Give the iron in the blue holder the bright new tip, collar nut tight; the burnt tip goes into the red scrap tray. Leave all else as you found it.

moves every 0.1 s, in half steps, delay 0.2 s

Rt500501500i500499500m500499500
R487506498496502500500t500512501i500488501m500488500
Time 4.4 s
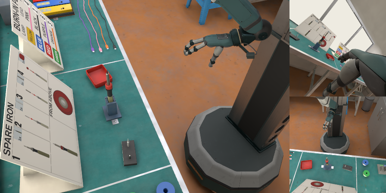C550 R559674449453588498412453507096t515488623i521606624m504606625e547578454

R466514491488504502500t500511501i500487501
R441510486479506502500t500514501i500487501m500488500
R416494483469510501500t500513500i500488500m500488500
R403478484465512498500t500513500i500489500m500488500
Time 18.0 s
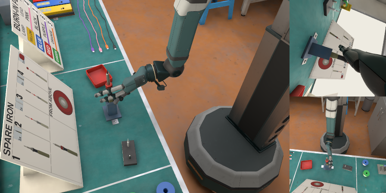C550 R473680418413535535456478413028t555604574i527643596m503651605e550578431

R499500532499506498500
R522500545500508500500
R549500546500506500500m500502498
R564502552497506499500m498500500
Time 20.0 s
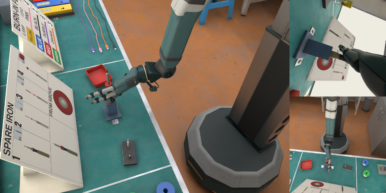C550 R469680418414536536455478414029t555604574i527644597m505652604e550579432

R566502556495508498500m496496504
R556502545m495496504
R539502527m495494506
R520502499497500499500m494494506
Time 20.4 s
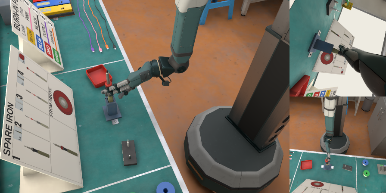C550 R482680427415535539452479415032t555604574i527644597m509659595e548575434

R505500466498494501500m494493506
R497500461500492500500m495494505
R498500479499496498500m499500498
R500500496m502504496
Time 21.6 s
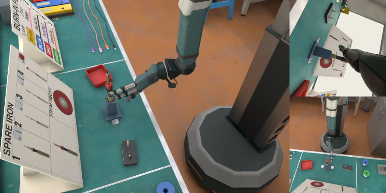C550 R484680422414536535455478413030t555604574i527644597m504654602e549575431

R448498471500498500500
R470500486
R491500514500502500500
R510500540500506500500
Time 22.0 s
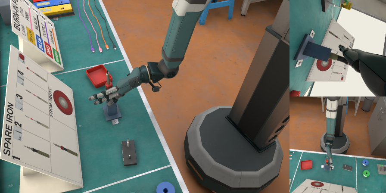C550 R469680416413535535456478413030t555604574i527644597m504654602e550579431

R537500548500506500500
R559500548500506500500
R566502548497506499500m498498503
R564502548497506499500
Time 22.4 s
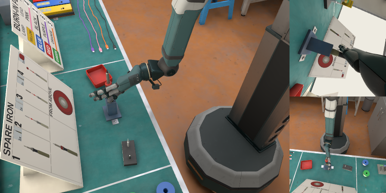C550 R472680422414535537454478414031t555604574i527644597m506655599e549577433

R550502535
R534502513i499500500m496495506
R520502483497496499500i499500500m496494507
R512498459499492498500m497494507
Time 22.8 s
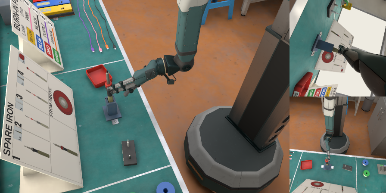C550 R486680429415535540451478415032t555604574i527644597m506658596e548575435

R507478449502490495500m500497503
R500456448503490489500m501500500
R487432446506490481500
R478418446509490475500m501502498
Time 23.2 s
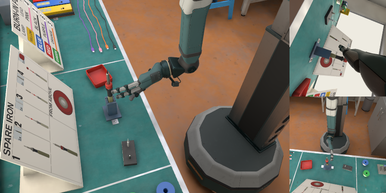C550 R489678422414537535455479413029t555604574i526644597m503652604e549572431

R478414446510490472500
R483418450508492473500
R486434460507494478500
R489456474506496486500
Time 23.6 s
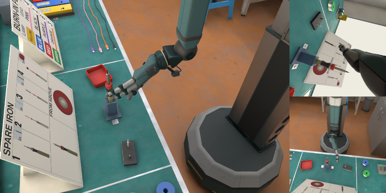C550 R485660408420550531460493408030t555604574i526644597m504653602e551542424

R492478486
hold
hold
R500498500
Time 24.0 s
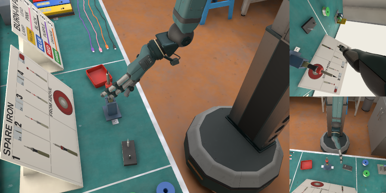C550 R484653404423556531463500407030t555604574i526644597m504653602e554534423

hold
R500500500
hold
hold
hold
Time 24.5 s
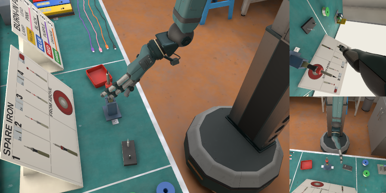C550 R484652404423556531463500407030t555604574i526644597m504653602e554534423

hold
hold
R500502500
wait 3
Rt503498501i499498502m500499501
Rt519481511i496490510m499482514
Rt522452530i493481518m499429522
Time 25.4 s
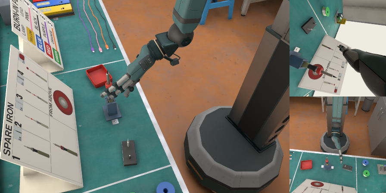C550 R484653404423556531463500407030t555604574i526644597m504653602e554534423

Rt501424544i491472521m501398491
Rt457409541i492473517m503414461
Rt445426524i496479511m502458455
Rt455460507m501490476
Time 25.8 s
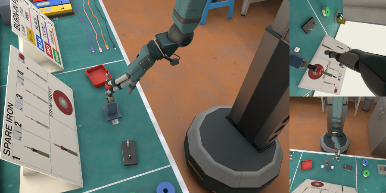C550 R484653404423556531463500407029t573549610i518620617m505566614e554534423

Rt480479497
Rt489491497m500499495
R491506505t493510500i499488502
R476516510500504500500t495514501i500488502
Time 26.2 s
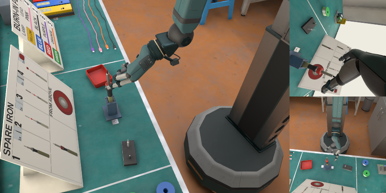C550 R484653404423556531463500407069t520490624i516606624m506543578e554534423

R469522514t498514501i500486501
R468522512500504500500t499510500i500489500
R478518509t500510500i500489500
R491508505500502500500t500511500i500489500
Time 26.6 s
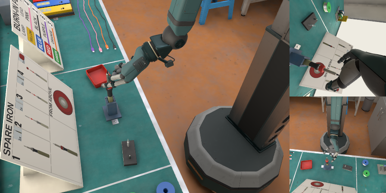C550 R478657406424556533460500408046t515505625i515589626m506543575e552540425

R498502501t500510500i500489500
Rt500509500i500489500
Rt500508500i500488500
Rt500509500i500492500
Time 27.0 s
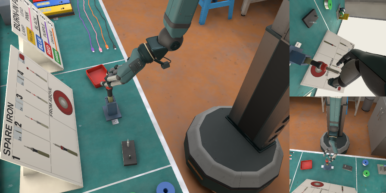C550 R477658407425556534459500409029t515516625i515578626m506543575e551541425

Rt500509500i500494500
Rt500505499i500496499
Ri500496499m500501499
Rt501505498i501492498m500500498
